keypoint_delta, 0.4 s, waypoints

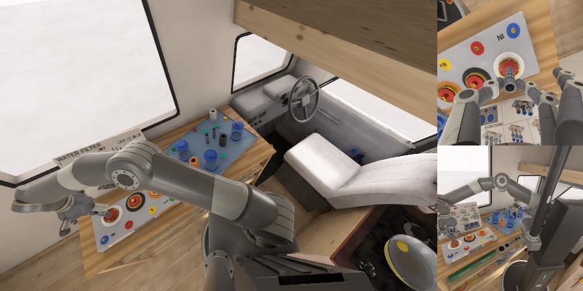R -568 743 113, -2 100 0, -99 -2 -13, 19, tips 0 -23 176, 30 94 176, 0 19 178, -30 95 176. Base. Camera 898, 0 84 55, 100 0 0

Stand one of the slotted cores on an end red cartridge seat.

R500495501505499499495499498t500497500i500500500m500503500r500500500 B500500500
